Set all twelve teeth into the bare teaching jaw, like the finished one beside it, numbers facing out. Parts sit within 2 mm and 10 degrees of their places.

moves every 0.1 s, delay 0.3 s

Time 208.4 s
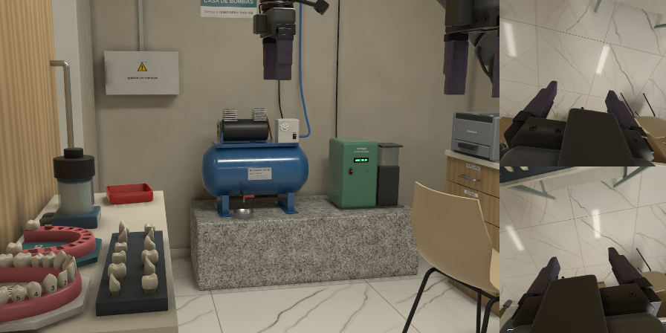C510 R512499512500600500480500598094e585431534 L574504421500600500480500598094e623417359

hold
B500499503
B501496510
B502493520
B502489530
B503485539
B504482548
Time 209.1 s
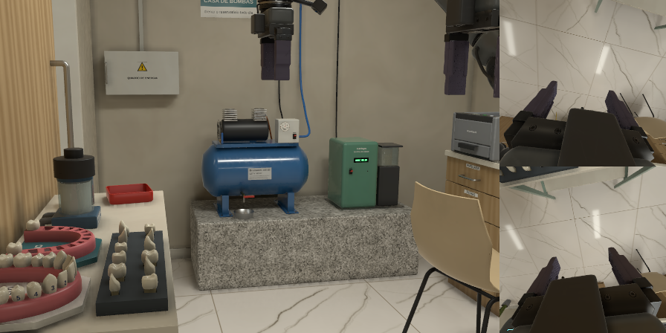C510 R511500510500600500478500598094e583431534 L574504421500600500478500598094e624417359

B505480556
B506477562
B506475568
B507474572
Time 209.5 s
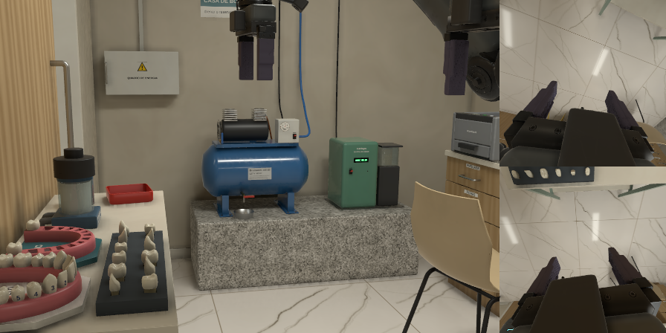C510 R501499500500600500468500595094e570431531 L574504418500600500468500595094e631417362

B507473576
B508472578
B508471578
B507471578
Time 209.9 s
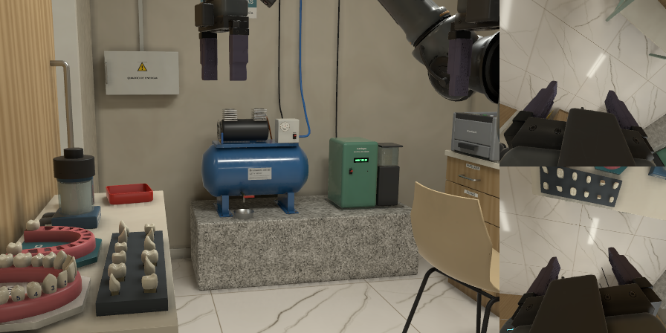C510 R485500474500600500447500585094e548431521 L575504411500600500446500584094e642417369

B507472576
B507474573
B507475568
B506477563
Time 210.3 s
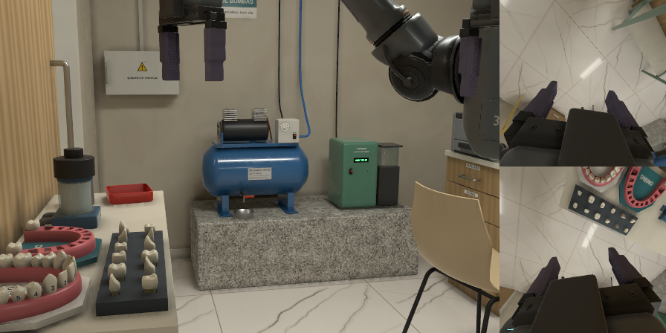C510 R476499444500600500428500569094e525431506 L578504405500600500428500569094e653417380

B505480556
B504482549
B503485540
B503489531
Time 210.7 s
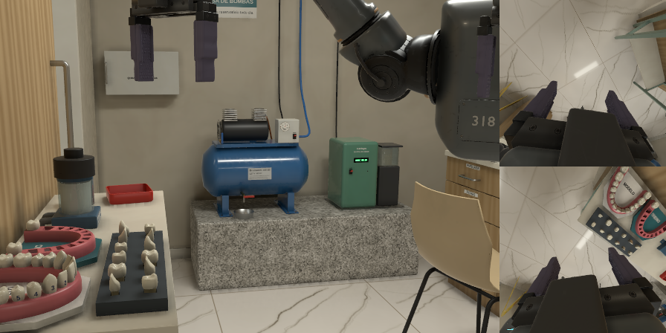C510 R473499418500600500415500553094e509431487 L582504401500600500415500553094e660417392

B502492522
B501496512
hold
hold
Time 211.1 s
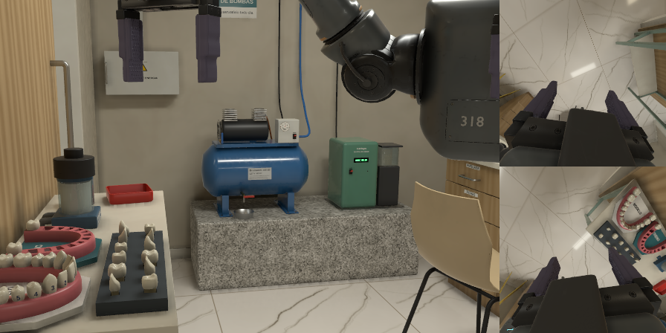C510 R474499403500600500410500543094e501431475 L584504398500600500409500543094e663417400

hold
hold
R499502503500498500500
R497506508500496500500e499498509
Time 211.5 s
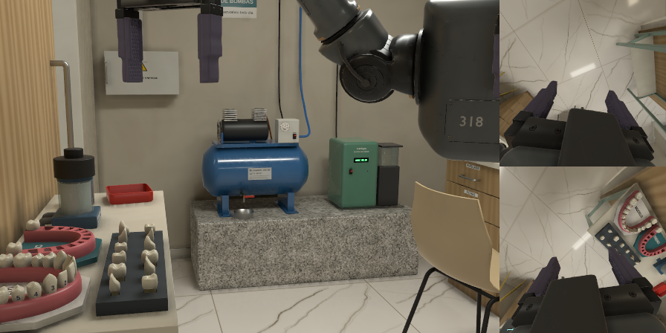C510 R475499401500600500409500542094e500431472 L584504398500600500409500541094e663417401

R494513515500494500500e497499516
R492519522500491500500e491504522
R490526526500489500500e486510526
R490532528500488500460
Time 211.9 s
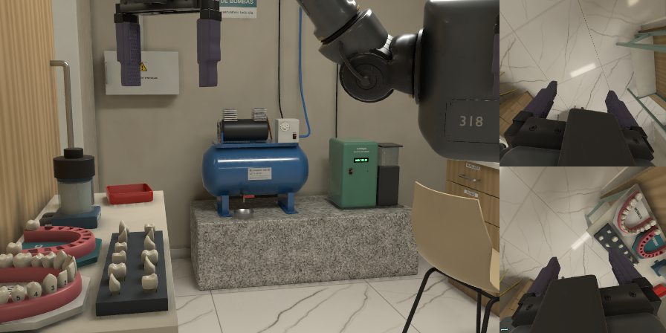C510 R474501404500600500407500538094e499431474 L584504398500600500409500541094e663417401

R490538529500488500460
R489542530500488500460
R489546529500487500460
R489550529500487500460
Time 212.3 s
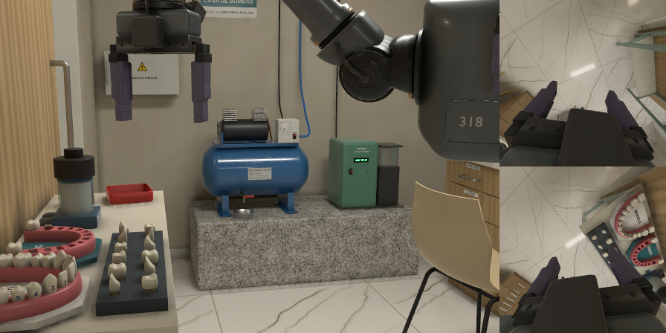C510 R470514415500600500402500521094e494434485 L584504398500600500409500541094e664417401

R490556529500488500467
R490559528500488500500
R490559527500488500500
R491555524500490500500
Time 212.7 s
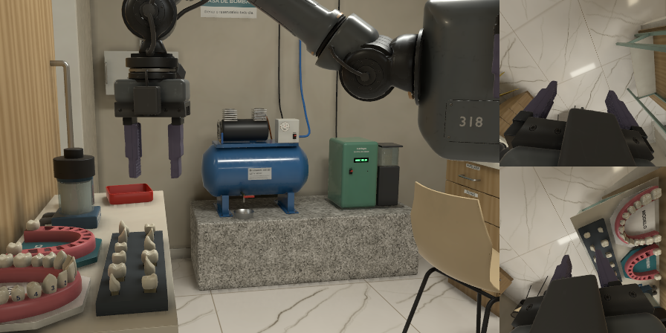C510 R465536428500600500400500502040e486445497 L584504398500600500409500541094e664417401

R494542517500493501500
R496526510500495501500
R498511504
R499502501
